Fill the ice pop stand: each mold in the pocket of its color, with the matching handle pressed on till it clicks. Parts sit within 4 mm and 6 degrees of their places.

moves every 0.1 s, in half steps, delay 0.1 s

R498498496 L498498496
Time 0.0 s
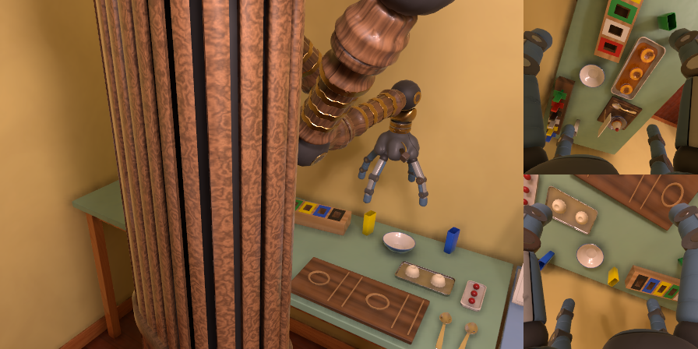C526 R601647541500600500437500577195t500390679i609500679m500609679r391500679e526583468 L507636635500600500563500423195t500610679i610500679m500390679r390500679e549570539

B500502501
B499507504
R499498498 L499498498 B498514508
B497522513
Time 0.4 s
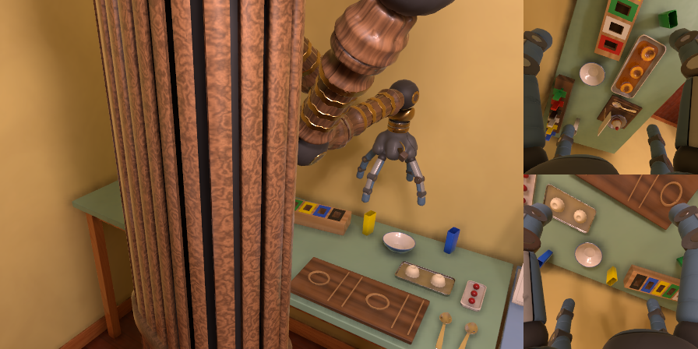C526 R598647544500600500436500577195t500390679i609500679m500609679r391500679e524583470 L503636636500600500564500423195t500610679i610500679m500390679r390500679e545570542

B496529517
B494534520
B493539523
B493544526
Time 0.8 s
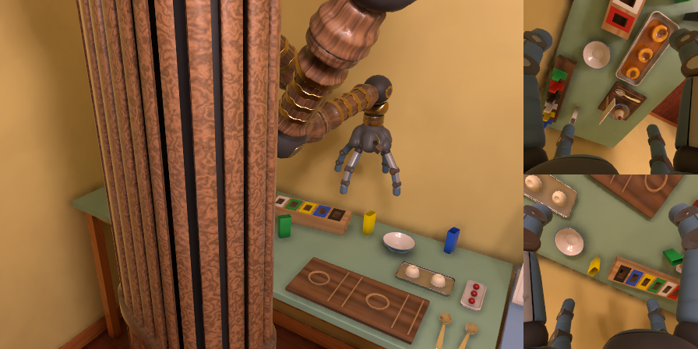C526 R579647560500600500431500572195t500390679i609500679m500609679r391500679e510583481 L478636647500600500569500428195t500610679i610500679m500390679r390500679e527570554

B493547528
B492549529
B491551530
B491553531
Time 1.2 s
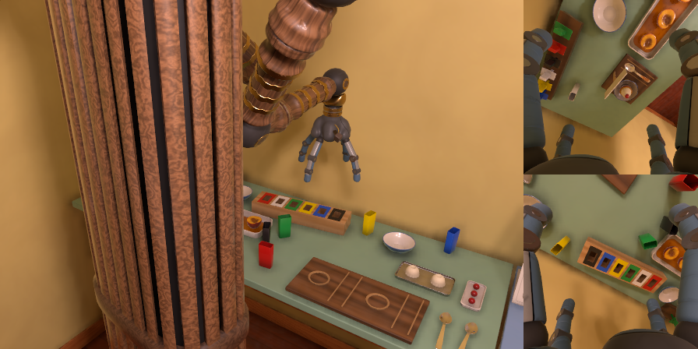C526 R551647581500600500425500566195t500390679i609500679m500609679r391500679e489583497 L442636658500600500575500434195t500610679i610500679m500390679r390500679e499570571

B491553531
B491551530
B492549529
B493546528
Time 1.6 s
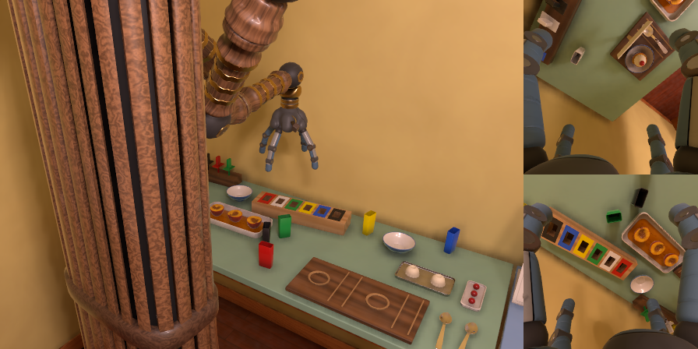C526 R518647601500600500419500558195t500390679i609500679m500609679r391500679e465583510 L403636667500600500581500441195t500610679i610500679m500390679r390500679e469570585

B493542525
B494537522
B495532519
B496526516
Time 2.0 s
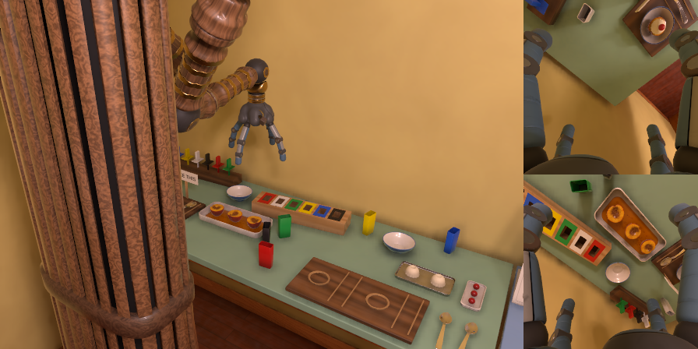C526 R494647613500600500415500553195t500390679i609500679m500609679r391500679e447583519 L374636671500600500585500447195t500610679i610500679m500390679r390500679e445570593

B497519512
B498513508
hold
hold
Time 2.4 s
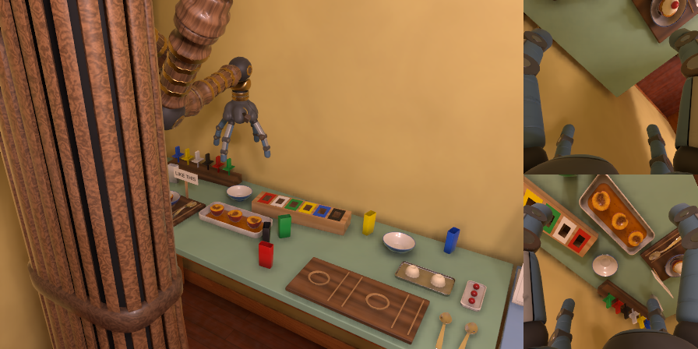C526 R484647617500600500414501550195t500390679i609500679m500609679r391500679e440583522 L363636672500600500586500450195t500610679i610500679m500390679r390500679e437570596

hold
hold
hold
hold
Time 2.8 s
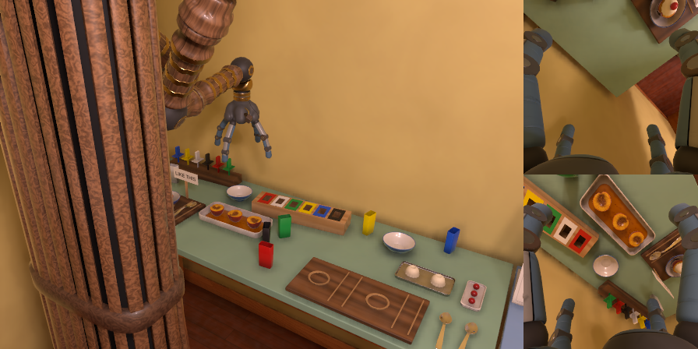C526 R486647616500600500414500551195t500390679i609500679m500609679r391500679e441583522 L365636671500600500586500449195t500610679i610500679m500390679r390500679e437570596

hold
hold
hold
hold
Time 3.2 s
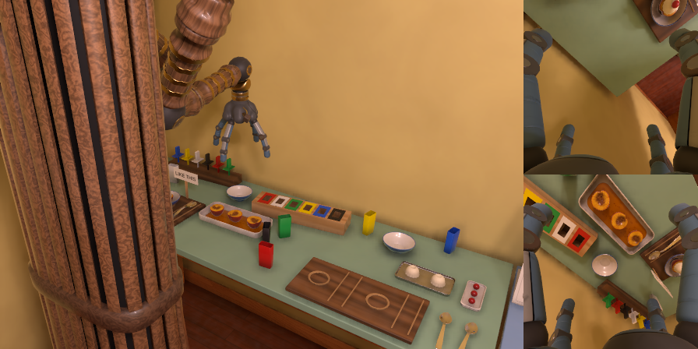C526 R485647617500600500414500550195t500390679i609500679m500609679r391500679e440583522 L364636672500600500586500449195t500610679i610500679m500390679r390500679e436570596

R501500497 L500500496
R499510498e501508508 L498508496e495510504
R498524496e500524506 L499522498e498524505
R500536496e502536506 L501536497e498536505
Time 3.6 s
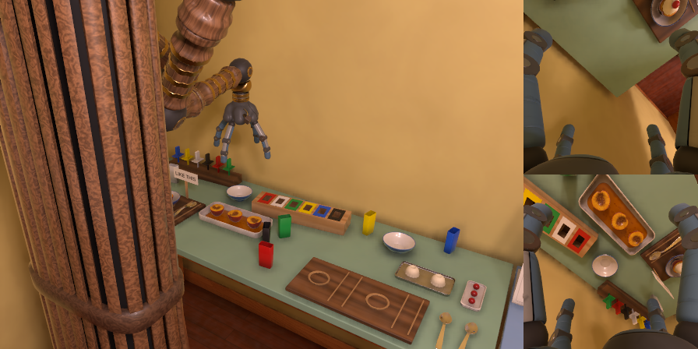C526 R485650616500600500414500551195t500390679i609500679m500609679r391500679e440586522 L364639672500600500586500449195t500610679i610500679m500390679r390500679e436573596

R501546497e504540505 L501546497e496542502
R501548497e504540505 L501548497e496544500
R501544497e504540505 L503544497e496540502
R500540496e502538506 L502538495e499538503
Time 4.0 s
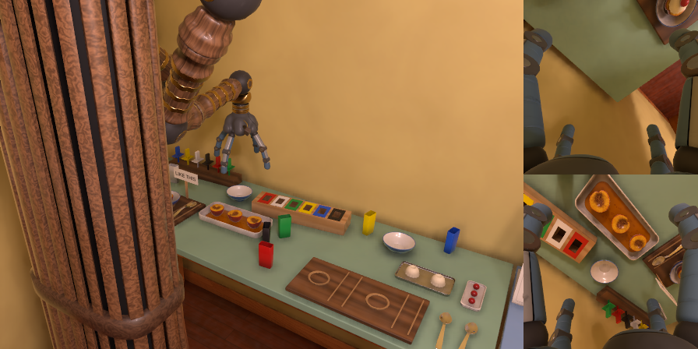C526 R485660617500600500414500551195t500390679i609500679m500609679r391500679e441595522 L364650672500600500586500449195t500610679i610500679m500390679r390500679e436583596

R500536496e500536506 L500534496e498538505
R501536497e500536506 L501536497e498538505
R501538497e503538507 L501536497e497538503
R501538497e502538506 L501536497e497538503
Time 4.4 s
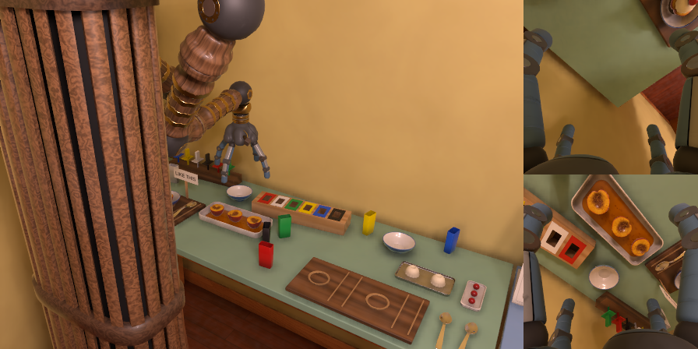C526 R485669617500600500414500550195t500390679i609500679m500609679r391500679e441604522 L364659672500600500586500449195t500610679i610500679m500390679r390500679e436592596

R501538497e502536506 L501536497e497538503
R500532496e500534506 L501532497e498536505
R500520496e497530508 L500520496e500530506
hold
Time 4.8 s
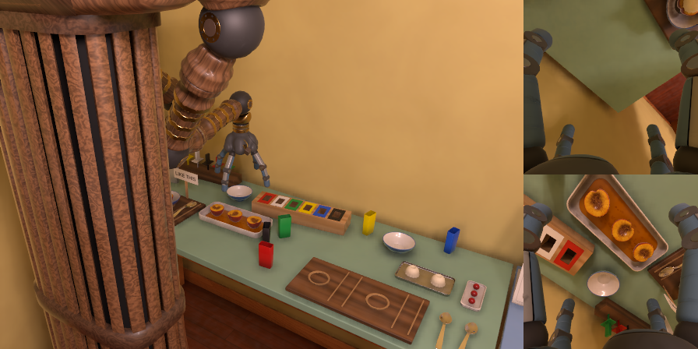C526 R485677616500600500414500550195t500390679i609500679m500609679r391500679e440612522 L364666672500600500586500449195t500610679i610500679m500390679r390500679e436600596

hold
hold
hold
R501500497
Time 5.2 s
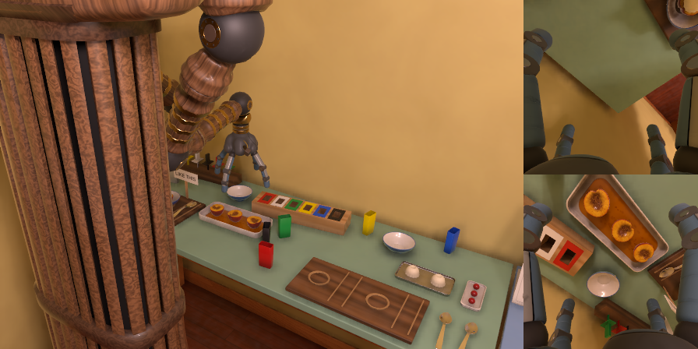C526 R485676616500600500414500550195t500390679i609500679m500609679r391500679e440613522 L364666671500600500586500449195t500610679i610500679m500390679r390500679e436600596

Rt500501499i497500500m500497500r503500500
Rt500521506i479500506m500479506r521500506
Rt500533508i479500505m500479505r521500505
Rt500534506i479500504m500479504r521500504
Rt500534503i478500503m500478503r522500503
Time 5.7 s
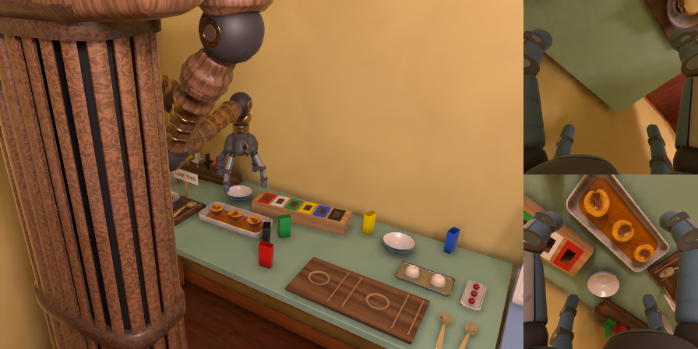C526 R485677617500600500414500550154t500417686i591500684m500591684r409500684e440613522 L364666672500600500586500449195t500610679i610500679m500390679r390500679e436600596

Rt500527499i478500501m500478501r522500501
Rt500521497i478500500m500478500r522500500
Rt500513496i479500499m500479499r521500499
Rt500513494i479500497m500479497r521500497
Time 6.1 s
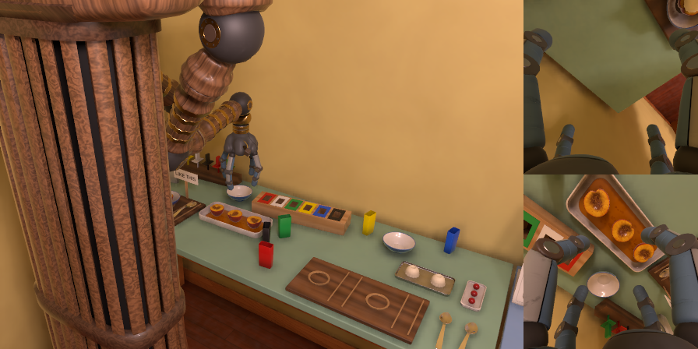C526 R485677616500600500414500550094t500450685i564500685m500564685r436500685e440613522 L364666671500600500586500449195t500610679i610500679m500390679r390500679e436600596

Rt500511495i480500497m500480497r520500497
Ri482500497m500485496r518500497
Rt500502499i484500497m500489496r516500497
Ri485500497m500494497r515500497
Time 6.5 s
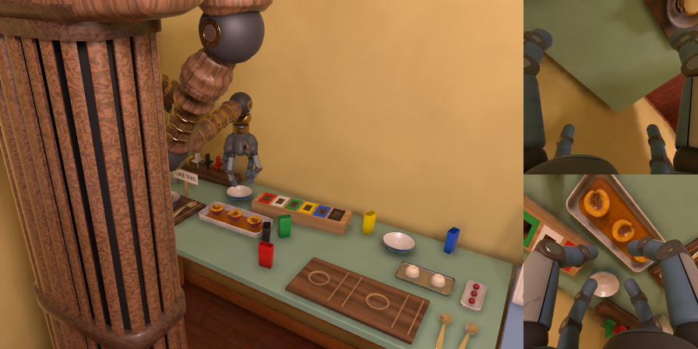C526 R485677616500600500414500550059t500463679i540500682m500541681r460500682e440613522 L364666672500600500586500449195t500610679i610500679m500390679r390500679e436600596

hold
hold
R500498496
hold
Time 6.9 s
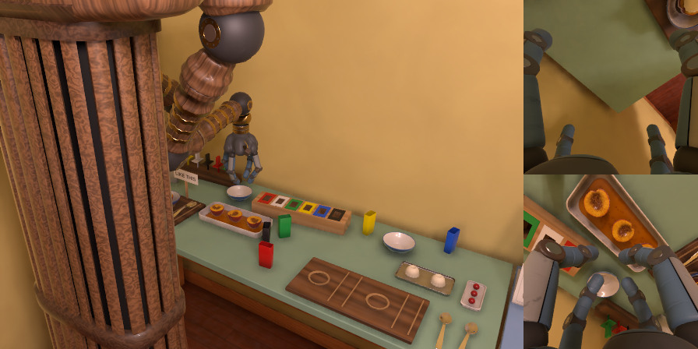C526 R485677616500600500414500550055t500463679i528500679m500538679r472500679e440613522 L364666672500600500586500449195t500610679i610500679m500390679r390500679e436600596

R500498496
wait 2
R518500492
R540500486
R562502477500504500500
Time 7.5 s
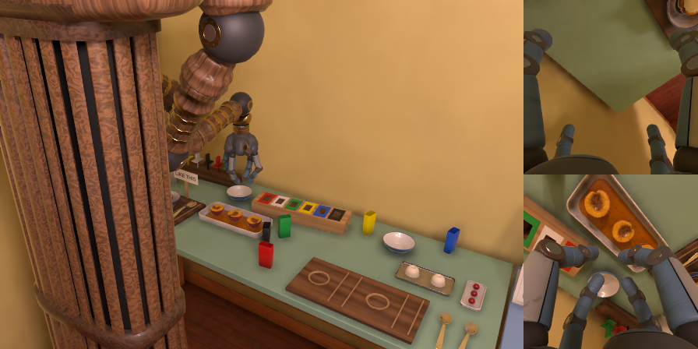C526 R487677616500600500414500550055t500463679i528500679m500538679r472500679e442614522 L364666672500600500586500449195t500610679i610500679m500390679r390500679e436600596

R578502470503506501500e528510506
R591502462503508501500e530510505
R597504458503512501500e535512505
R599504452503516501500e535514505
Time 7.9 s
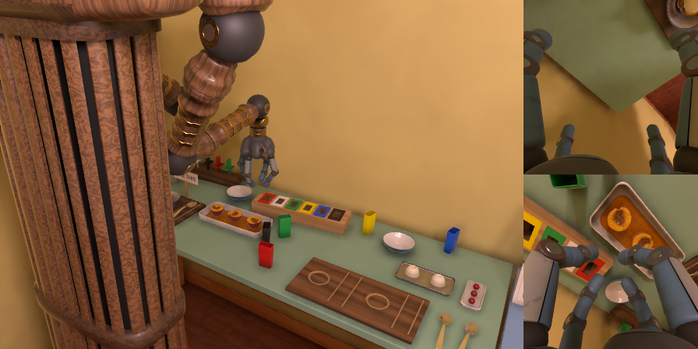C526 R506677609500600501417499555055t500463679i528500679m500538679r472500679e449617521 L364666672500600500586500449195t500610679i610500679m500390679r390500679e436600596

R597502453504518500500e535512505
R599502451504520500500e535510507
R598504449505522502500e537506511
R597504451505522502500e537504515
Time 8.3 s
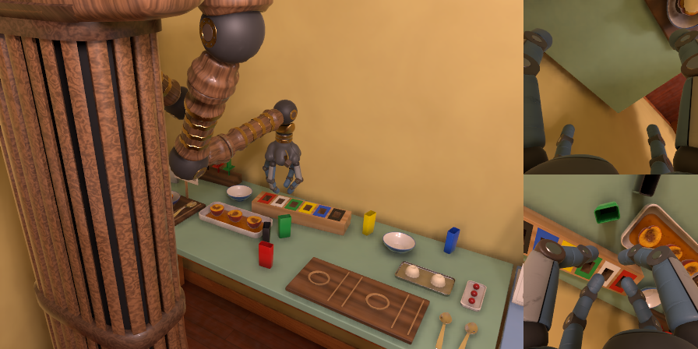C526 R528678599499600504425496567055t500463679i528500679m500538679r472500679e456619522 L364666671500600500586500449195t500610679i610500679m500390679r390500679e436600596

R597502451505524502500e538502519
R599502451505526502500e541500520
R599502451507528501500e544498523
R597502451507530501500e545494525
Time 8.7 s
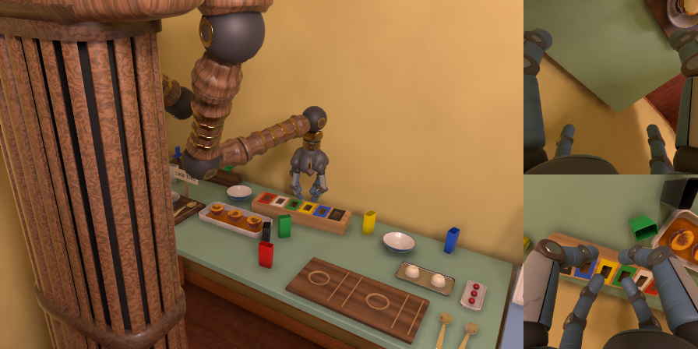C526 R550679589497600509440491579055t500463679i528500679m500538679r472500679e465620526 L364666672500600500586500449195t500610679i610500679m500390679r390500679e436600596

R597502453507530501500e549492529
R599502457507532501500e554490532
R601504456507534501500e559488532
R602504458507534501500e564484534
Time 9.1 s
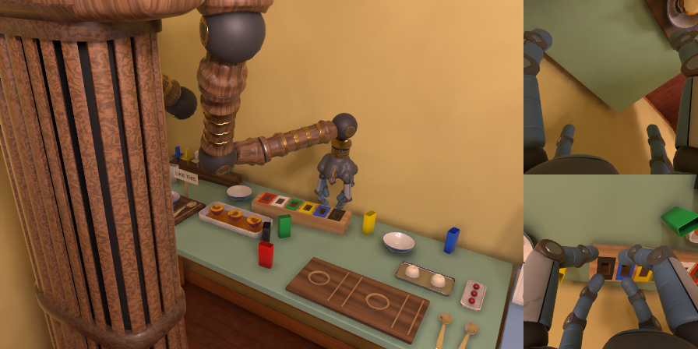C526 R572680579498599515461486591055t500463679i528500679m500538679r472500679e477618533 L364666671500600500586500449195t500610679i610500679m500390679r390500679e436600597

R601502461509534501500e568480534
R599502463509534501500e571476531
R601504467507536501500e575474530
R600504469507538501500e581472527
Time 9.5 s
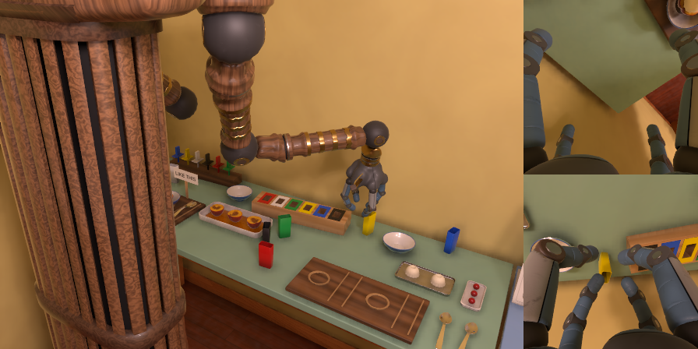C526 R595681571500598521487479597055t500463679i528500679m500538679r472500679e494612540 L364666672500600500586500449195t500610679i610500679m500390679r390500679e436600597

R600504474509536501500e581470523
R599504477509536501500e581468518
R596504480507538501500e582466516 L499498498
R595504484507538501500e583464511
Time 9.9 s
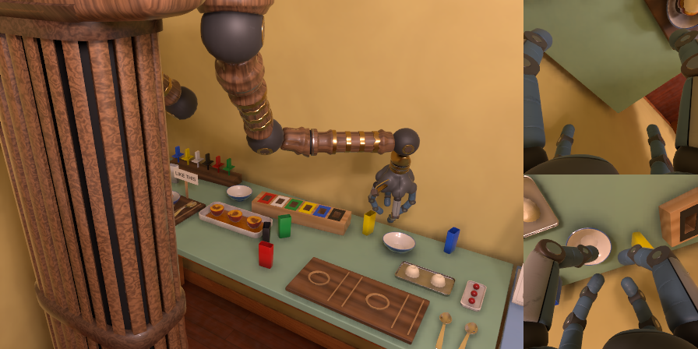C526 R617682566504596526515474595055t500463679i528500679m500538679r472500679e513605545 L364666671500600500586500449195t500610679i610500679m500390679r390500679e436600597

R595504489509536501500e584464504
R594506491509536501500e584464498
R591508495509536501500e581464492
R591508499507536501500
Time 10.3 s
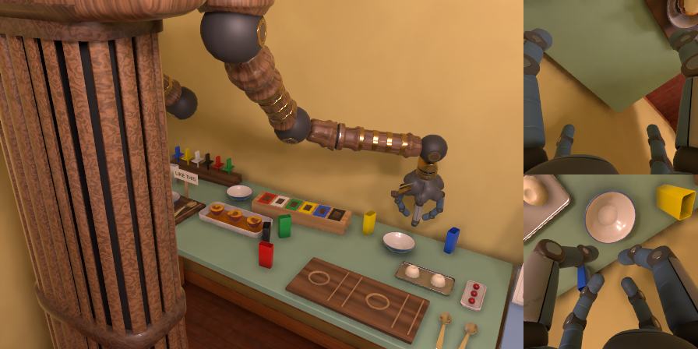C526 R639684564510595530542469585055t500463679i528500679m500538679r472500679e532597544 L364666672500600500586500449195t500610679i610500679m500390679r390500679e436600597

R590508504507538501500
R585510506508536499500
R577512507506532500500
R563512511506526500500
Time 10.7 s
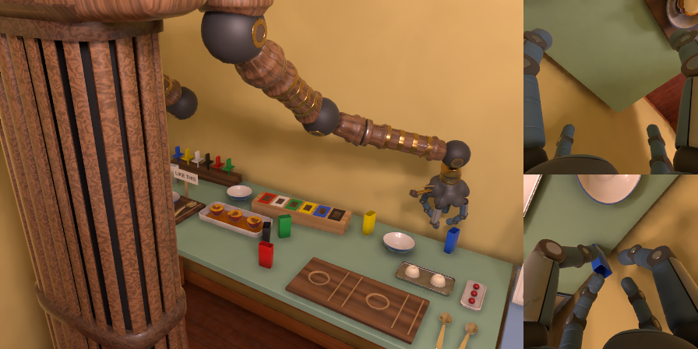C526 R659687564516593532564466569055t500463679i528500679m500538679r472500679e550590538 L364666671500600500586500449195t500610679i610500679m500390679r390500679e436600597

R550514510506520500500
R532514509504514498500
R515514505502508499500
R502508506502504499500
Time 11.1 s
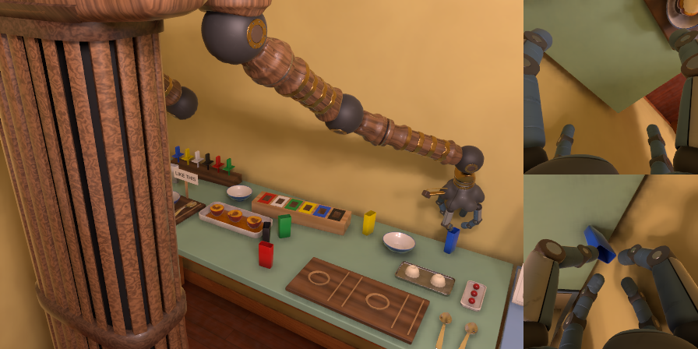C526 R670691566520593532573464558055t500463679i528500679m500538679r472500679e560587530 L364666671500600500586500449195t500610679i610500679m500390679r390500679e436600597

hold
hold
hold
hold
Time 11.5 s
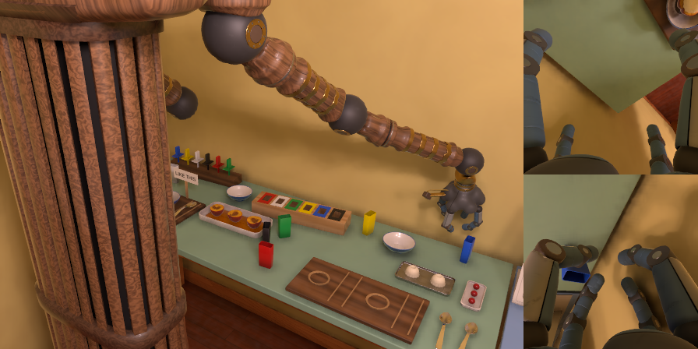C526 R671692566520592532574464557055t500463679i528500679m500538679r472500679e560587530 L364666671500600500586500449195t500610679i610500679m500390679r390500679e436600597

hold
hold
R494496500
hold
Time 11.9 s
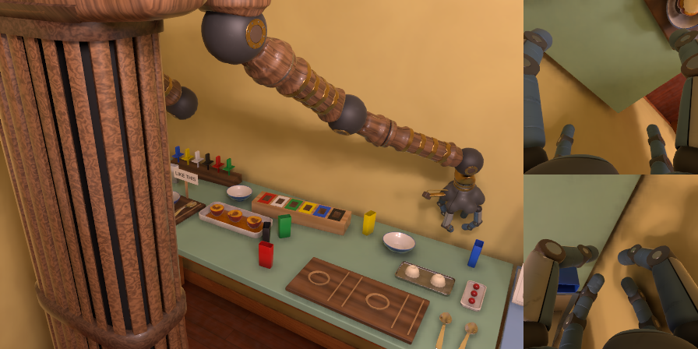C526 R671692566520592532574464557055t500463679i528500679m500538679r472500679e559588531 L364666671500600500586500449195t500610679i610500679m500390679r390500679e436600597

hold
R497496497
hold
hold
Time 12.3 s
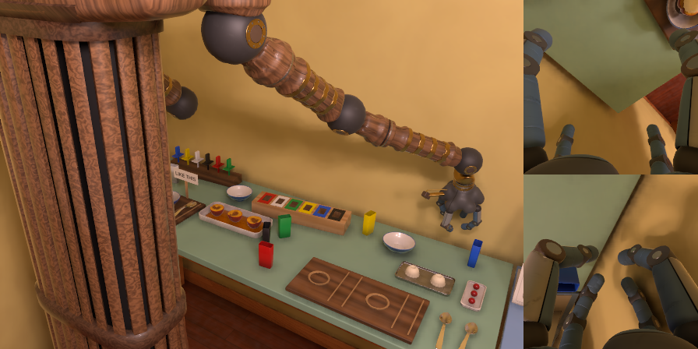C526 R670691567520592532574464557055t500463679i528500679m500538679r472500679e559588531 L364666671500600500586500449195t500610679i610500679m500390679r390500679e436600597

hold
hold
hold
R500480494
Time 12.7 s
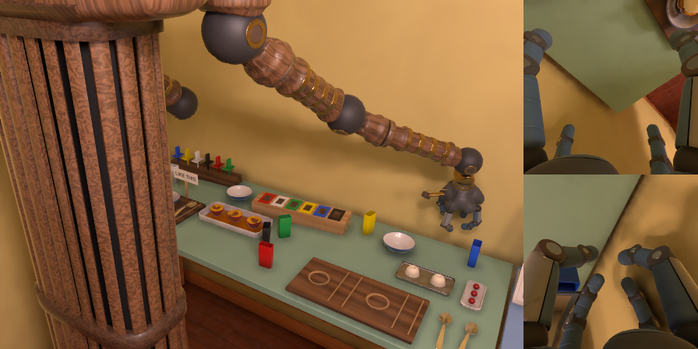C526 R670691567520592532574464557055t500463679i528500679m500538679r472500679e559588531 L364666671500600500586500449195t500610679i610500679m500390679r390500679e436600597

R505460485497498499500e501484513
R510440476495496498500e505476517
R516428470490492498500e508474514
R524428458483486496500
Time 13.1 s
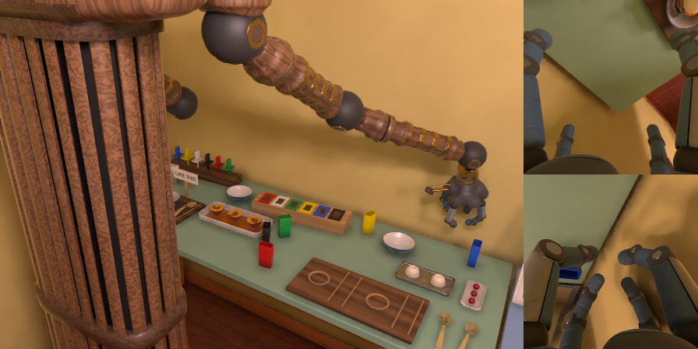C526 R672682563521593530572464560055t500463679i528500679m500538679r472500679e558584535 L364666671500600500586500449195t500610679i610500679m500390679r390500679e436600597

R529436451478480494500
R530456453476478495500 L499498498
R524478458476480495500
R517496467481484495500
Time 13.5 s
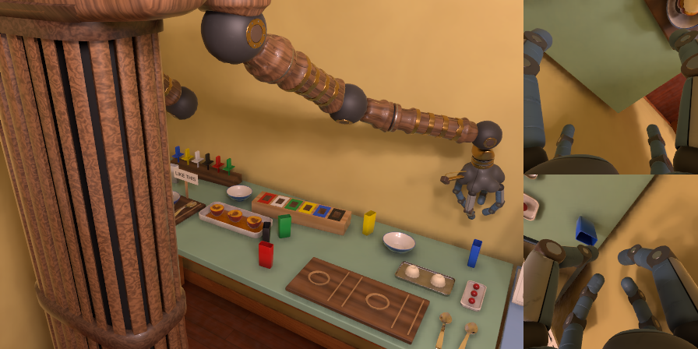C526 R679671552521596518560473575055t500463679i528500679m500538679r472500679e562581533 L364666671500600500586500449195t500610679i610500679m500390679r390500679e436600597

R512506476485486495500
R505512485490490496500
R502514490494494496500
R498508496
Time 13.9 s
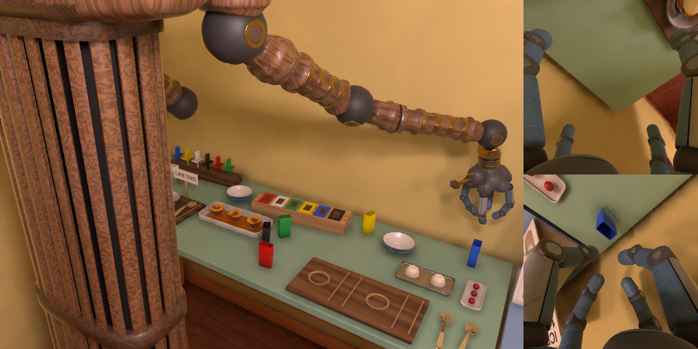C526 R682673548523597510552480583055t500463679i528500679m500538679r472500679e564582530 L364666671500600500586500449195t500610679i610500679m500390679r390500679e436600597

hold
hold
hold
R497500499 L497504499
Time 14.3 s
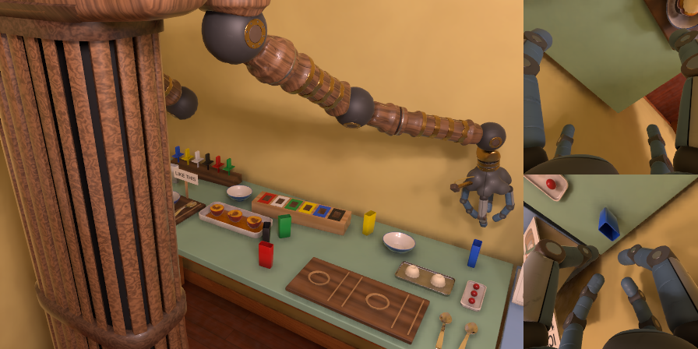C526 R682674547523597509551480583055t500463679i528500679m500538679r472500679e564582530 L364666671500600500586500449195t500610679i610500679m500390679r390500679e436600597

R497514499e509508496 L497516499e499516503
R497530499e509526496 L497532499e499534503
R496542500e508538492 L499546498e498542501
R497544499e509536490 L500546500e498540501
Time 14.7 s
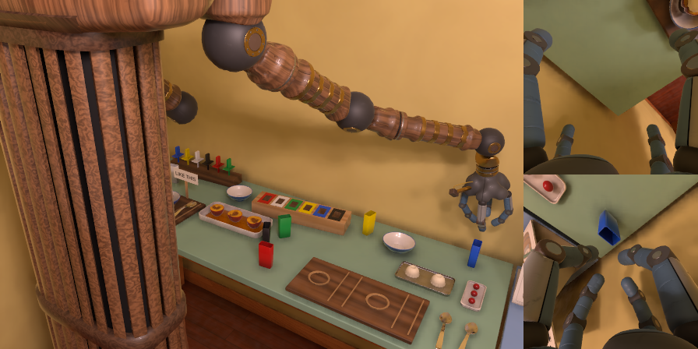C526 R682681547523597509552480583055t500463679i528500679m500538679r472500679e565588530 L364673671500600500586500449195t500610679i610500679m500390679r390500679e436606596

R497540497e510536492 L497542499e499538503
R497534497e508536494 L497538499e499538503
R495534498e507536495 L497536499e499538503
R497528499e506534498 L497532499e502534504
